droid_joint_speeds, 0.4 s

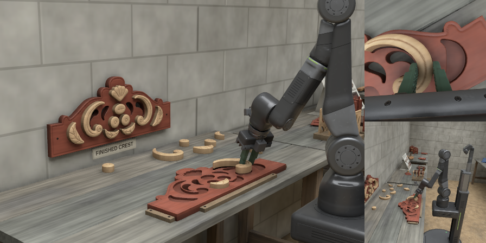R joints -26 15 136 -58 23 104, 381 36 50, 39 -18 -90, -42 -91 0, 26. Torso joints 373. Base. Camera -462 1423 533, 62 -76 -21, -78 -63 1

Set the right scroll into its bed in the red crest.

[0.07, 0.08, 0.05, -0.31, -0.09, 0.27, 1.00, 0.000, 0.000, 0.000, 0.000]
